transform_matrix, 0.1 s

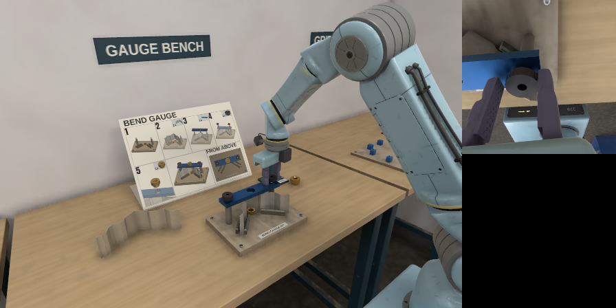R 525 42 112, 0 1 -100, 12 -99 -1, 38. Camera -10 550 492, 77 -51 -39, -56 -83 -3
matrix: 0.992 0.125 -0.003 0.525 0.125 -0.992 0.007 0.042 -0.002 -0.007 -1.000 0.112; gripper: 0.038

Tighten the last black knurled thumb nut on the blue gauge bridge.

matrix: 0.812 0.583 -0.006 0.534 0.583 -0.812 0.005 0.043 -0.002 -0.007 -1.000 0.112
